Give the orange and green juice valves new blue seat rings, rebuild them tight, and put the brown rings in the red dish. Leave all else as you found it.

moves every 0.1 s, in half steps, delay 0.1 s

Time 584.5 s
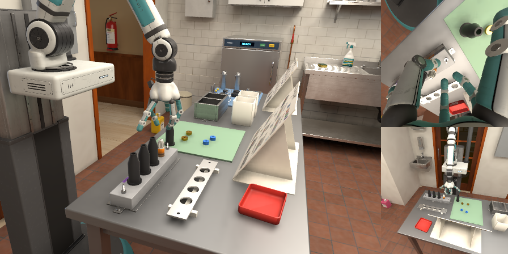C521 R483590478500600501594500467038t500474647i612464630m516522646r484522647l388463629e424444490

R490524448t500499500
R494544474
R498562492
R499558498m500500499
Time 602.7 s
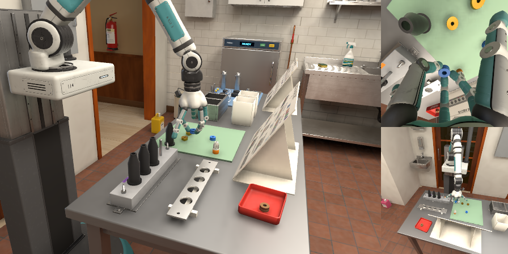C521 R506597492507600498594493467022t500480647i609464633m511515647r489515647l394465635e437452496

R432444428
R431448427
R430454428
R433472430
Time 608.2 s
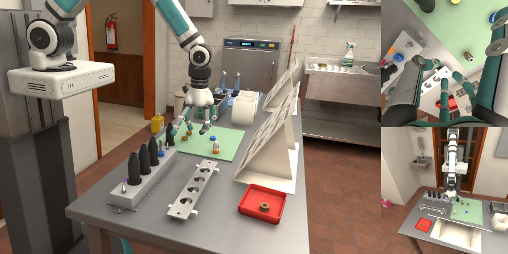C521 R515595482501600500590499456037t500473647i613463629m515521646r485521647l387463629e444458491

R566534533500508500500
R546524524
R529514513500502500500l499500499
R512504505
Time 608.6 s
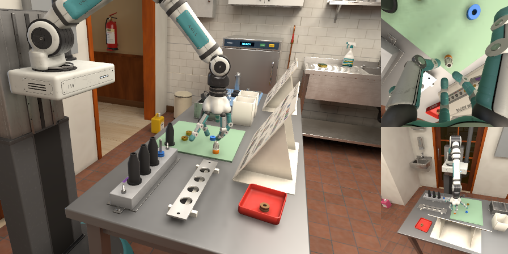C521 R529603490500600499587500451037t500473647i613463629m515521646r485521647l388464630e455470495

R501500502l498499498
R497498499
hold
Rl500500499
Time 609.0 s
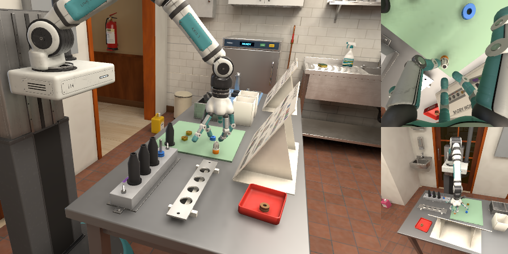C521 R531604491500600499587500451037t500473647i613463629m515521646r485521647l387463629e456471495

hold
hold
R497510499
R497526499l500500501
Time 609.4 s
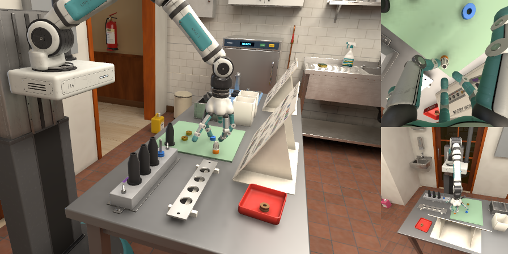C521 R531604491500600499587500451037t500473647i613463629m515521646r485521647l388464629e456471495

R497544499
R499554498l500500501
R499544498
R497526499t500503500m499499500r501498500
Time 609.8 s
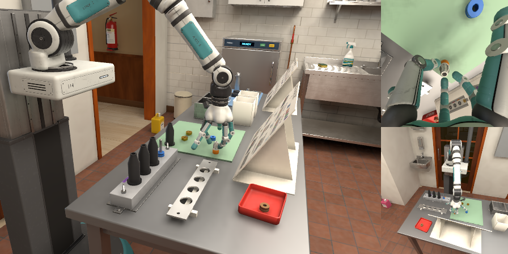C521 R531613491500600499587500451037t500473647i613463629m515521646r485521647l387463629e460477495

R497512499t500506500m497496500r503495500l499500499
R497504499
R497500499t500506500m497496500r504495500
Rt500506500m497496500r504495500
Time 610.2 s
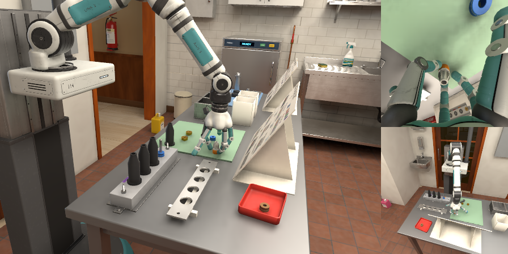C521 R531617491500600499587500451029t500478647i613463629m514518647r487517647l389464631e461479495

Rt500506500m497496500r504495500
Rt500501499m497496500r501499499
R496496498t500504498i499500501m498498499r503497498
R495486499t500507496i495502504m497497497r504495496l501500501
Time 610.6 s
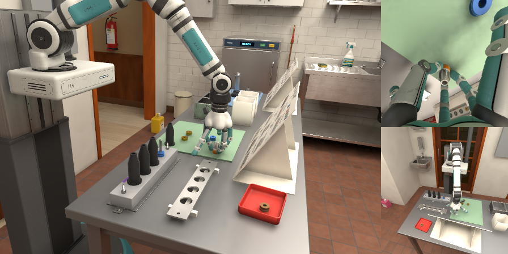C521 R531617491500600499587500451022t500481648i613463629m512515648r489515648l389464631e461479495

R490470494t500506497i494502505m498498497r503496497l503501503
R469452483t500505498i494502505r503496498l504501503
R446440471
R430436467502496499500t500504498i496502503
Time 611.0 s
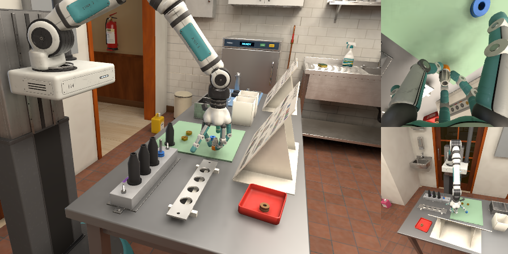C521 R527610488500600499587500451021t500482647i607465634m511516646r489515647l393465634e455470493

R422436462500490500500i496502503l504501503
R421438461501488502500t500505498i496502503m498497499l505502504
R421440461501490502500t500505497i496501503r503495497l506502504
R420440459499492503500i496501503m498496498
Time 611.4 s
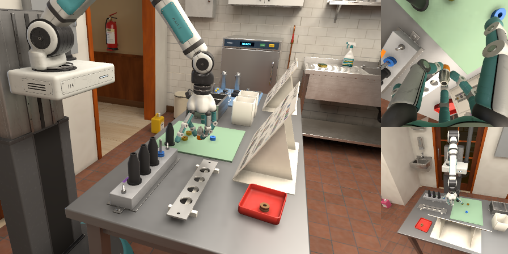C521 R511596481501600500590499457021t500482647i603467637m511516646r489515647l397466637e441456490

R417442458498490501500i496501503m498496498l504501502
R415448457500488500500l503501502
R415456457501488502500
R421474461499492503500
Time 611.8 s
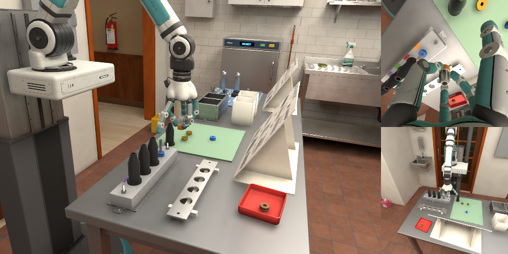C521 R495586473501600500593499463021t500482647i599468640m511515646r489514647l401468640e428447488

R434494467
R457512479
R481520491
R494514497
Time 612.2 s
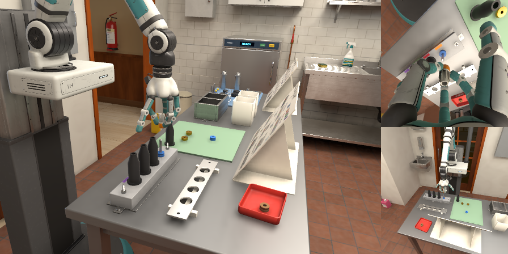C521 R481585466500600500594500467021t500482647i598468641m511515646r489514647l402468641e421443487

hold
hold
hold
hold
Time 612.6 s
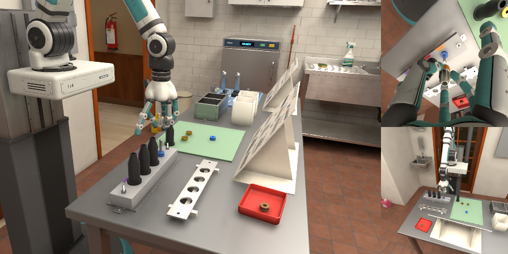C521 R481586466500600500594500467021t500482647i598468641m511515646r489514647l402468641e421443486

hold
hold
R497514499
R497530499497500499500
R497534499
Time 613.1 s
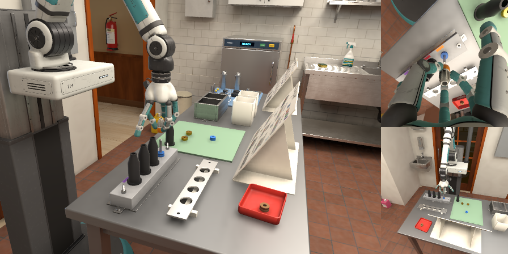C521 R481588466500600500594500467021t500482647i598468641m511515646r489514647l402468641e422444486

R497530499
R496526498
R496526498
R497536499
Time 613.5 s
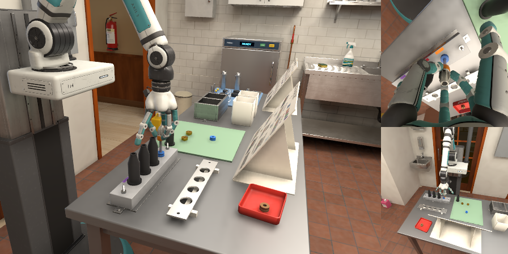C521 R481595465500600499594500467021t500482647i598468641m511515646r489514647l402468641e427447485

R497546499
R497542499
R497530499t500504499m499497499r502497499
R497516499t500501500m500499500r501499500
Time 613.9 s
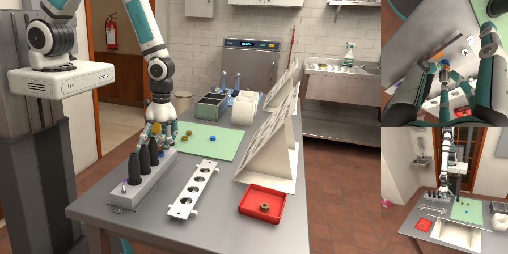C521 R481604465500600499594500467021t500482647i598468641m511515646r489514647l402468641e434451482

R497506499t500500499m500501500r500501500
Rt500499500m500501500
R497500499t500499499r499501499
Rt500499500m501501500
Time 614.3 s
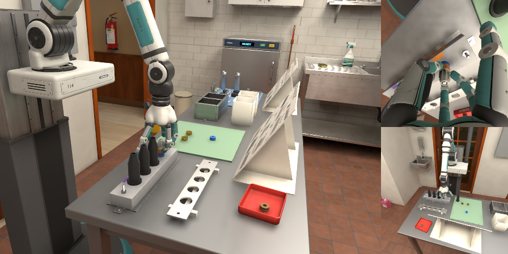C521 R481606465500600499594499467024t500480647i598468641m512516647r489515647l402468641e436453482

Rt500497500m502503500r498502500
Rt500494500i505498497m504505500r496506500l495498497
Rt500494500i510497493l490497493
Ri511496492m502503500r497504500l489496492
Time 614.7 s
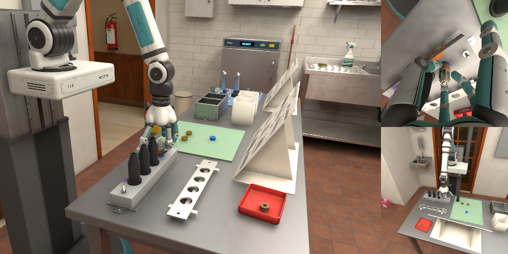C521 R481606465500600499594499467032t500476647i601467639m514520647r486519647l400467639e436453482

Ri508497493l491497493
Ri506498495l494498495
Rl497499497
hold
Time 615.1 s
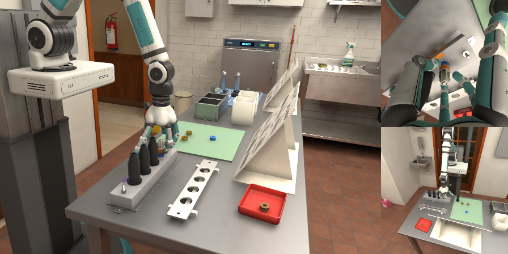C521 R481606465500600499594499467037t500473647i610464632m516521647r484521647l389464631e436453482

R497498499i503499497l499500498
R497486499l497499497
R497468499l497499498
R497448499i503499497
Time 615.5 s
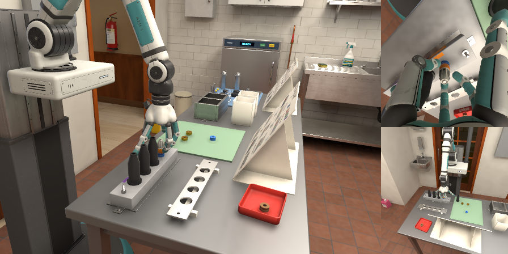C521 R481604465500600499594500467037t500473647i611464631m516522647r484521647l390464632e435452482

R497434499
R500442512
R502464531l499500499
R506484561
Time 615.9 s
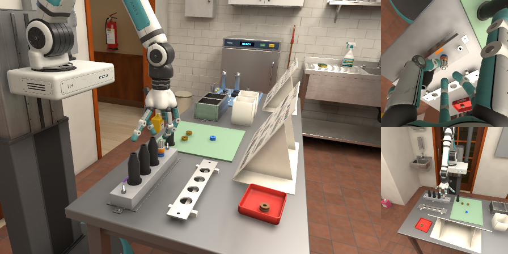C521 R481592469500600498594499467037t500473647i612464630m516522647r484521647l388463629e425445487

R511494589
R512500604
R513502609502500499500
R511504602
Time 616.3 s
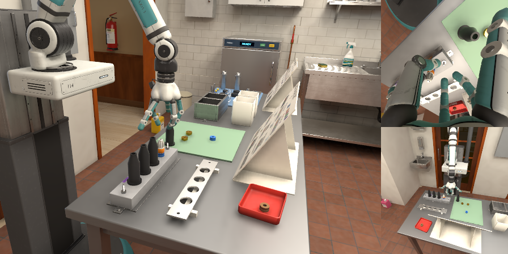C521 R484591490500600498594499467037t500473647i612464630m516522647r484521647l387464629e426445496

R510506592504500500500
R507504570
R503502545
R502500522
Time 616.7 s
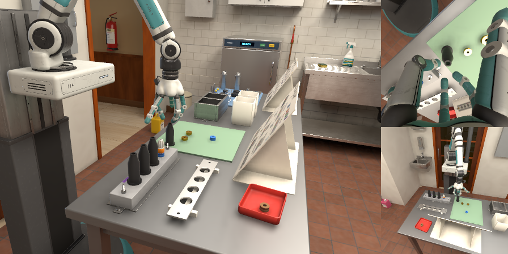C521 R486592505500600499594500467037t500473647i612464630m516522647r484521647l387464629e428446501

hold
hold
hold
hold
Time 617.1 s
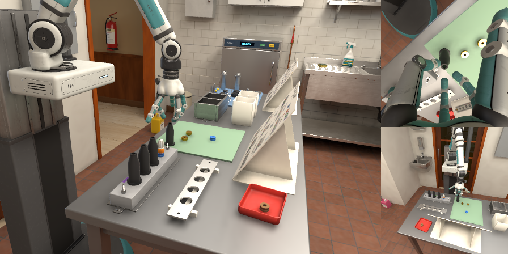C521 R486593507500600500594500467037t500473647i612464630m516522647r484521647l387464629e428446502

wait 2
R497508499
R497518499
R497530499
R497536499
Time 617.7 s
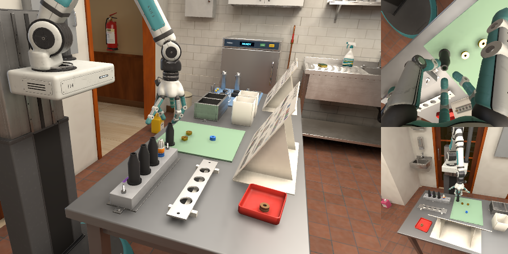C521 R486595507500600500594500467037t500473647i612464630m516522647r484521647l387464629e430447503

R497530499
R499518498t500502500i501500499m499499500r501498500
R497508499t500506500m497496500r503495500
R497504499
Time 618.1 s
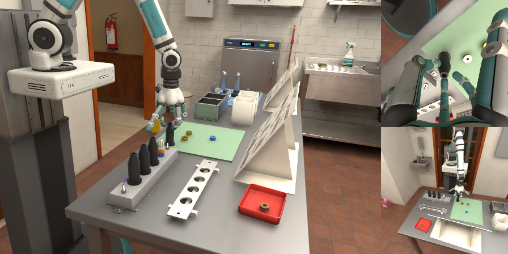C521 R486601507500600500594500467037t500474647i612464630m516521647r484521647l387464629e435450503

Rt500506500m497496500r504495500
Rt500506500m497496500r504495500
Rt500506500m497496500r504495500
Rt500500499m497496500r501499499
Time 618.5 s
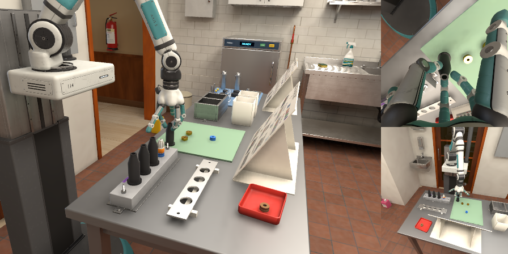C521 R486602507500600500594500467025t500480647i611464631m512517647r488517648l387464629e436451503

Rt500507496m497496497r505494496l501500501
Rt500516490i499500501m492490492r509487491l504501503
R496496498t500523486i496501503m489486489r512483488l506502505
R497482495t500518490i493502506m491489492r510486491l506502505
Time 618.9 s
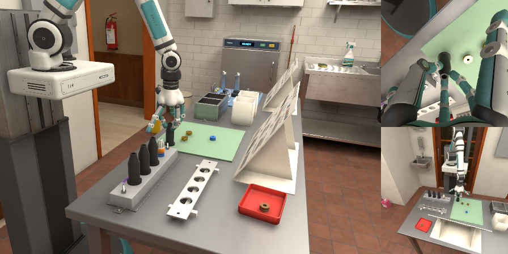C521 R486602507500600500594500467022t500482647i610464632m511515646r489516647l388464630e436451503

R496466486i493502505l506502505
R491450461i494502505l506502505
R489440434i494502504r510485491l506502504
R488436417i494502504l506502504
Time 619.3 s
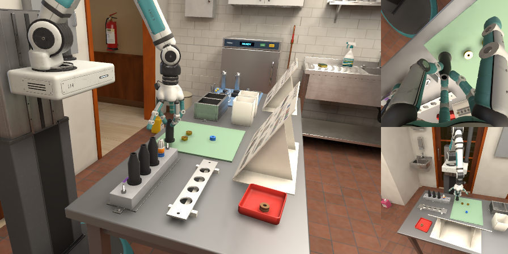C521 R486596503500600500594500467021t500483646i603466638m511515646r489516647l396466636e430447501

R486438409t500519489i497501502m490487491r511484489l506502504
R485440407t500521487i496501502m489486490r512482487l507502504
R485444407t500523486i497501502m488484489r514480486l507502504
R487450410i497501502l507502504
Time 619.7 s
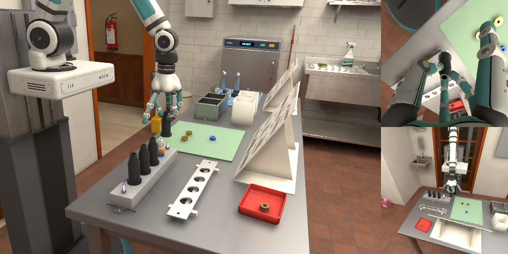C521 R483581482500600501594500467021t500483646i597468642m511515646r489515647l404469641e416441493

R488460417i497501502l505502503
R491480441i499501501
R493496465
R495502484t500520488m489486490r512482488l502501501
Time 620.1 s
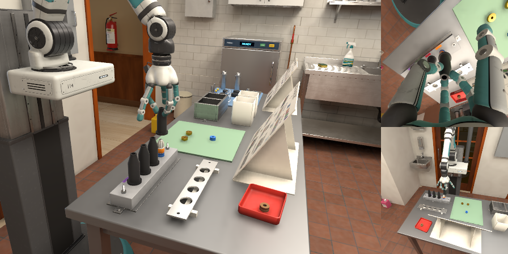C521 R481574468500600501594500467020t500483646i594469643m511515646r489515647l410471645e413440490

R497500495t500516491i501499499m491490493r510485491
Ri502499499
Ri501499499r510485490
hold
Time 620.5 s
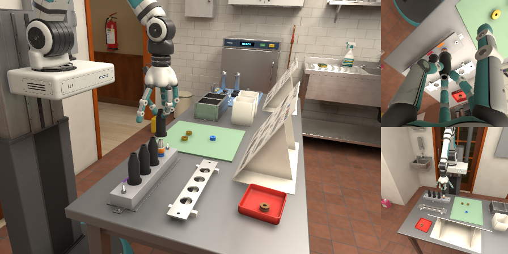C521 R481575466500600500594500467021t500483646i596469643m511515646r489516647l411471645e413440489

Ri502500499
Ri500501500
hold
Ri501500499
Ri499500500
R497500499
R498510501496500500500i497501502
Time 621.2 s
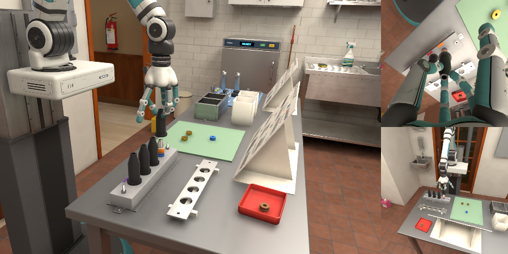C521 R481575466500600500594500467021t500483646i596469642m511515646r489515647l411471645e413440489

R498522504491500501500i496501502
R497536502494500501500
R497546499i499500500m491490493
R499548498i499500500
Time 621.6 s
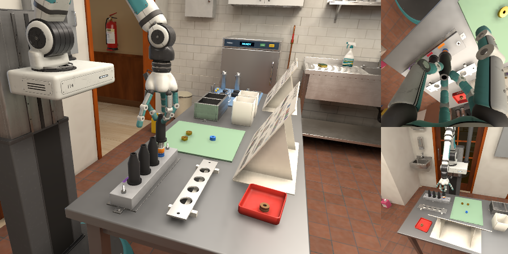C521 R481581466499600496594500467021t500483646i592470644m511515646r489515647l411471645e417441489

R497544499i498500501
R497532499
R497522499
R497518499t500518489i499501500m489488491r511483488
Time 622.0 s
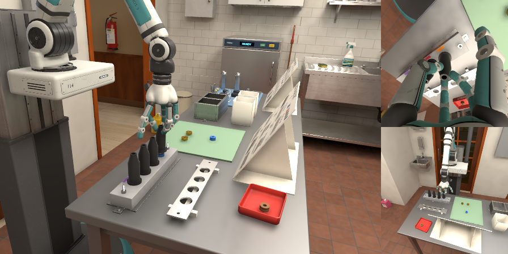C521 R481590466499600496594500467021t500483646i590470645m511515646r489515647l411471645e424445487

R497516499t500520488m488486490r513481487
R495514499t500522486m487485488r514480485
R495512499m487485489
hold
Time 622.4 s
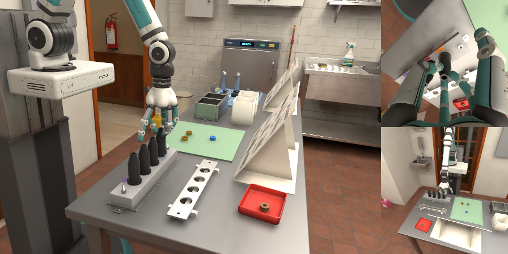C521 R481592466499600496594499467020t500483646i589471645m510515646r489515647l411471645e426446486

hold
R497510499
R497518499
R497522499
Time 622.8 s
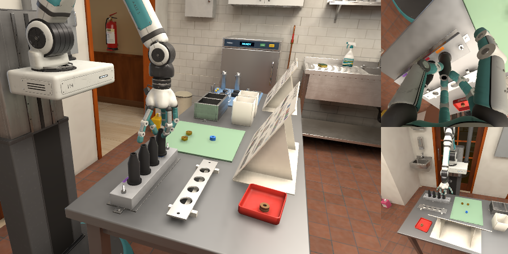C521 R481593466499600496594499467020t500483646i589471645m510515646r488515647l411471645e426446486

R497520499t500517491m490489492r511484490
Rt500506497m497496498r504494497
R497510499t500499500m501500500r500501500
hold
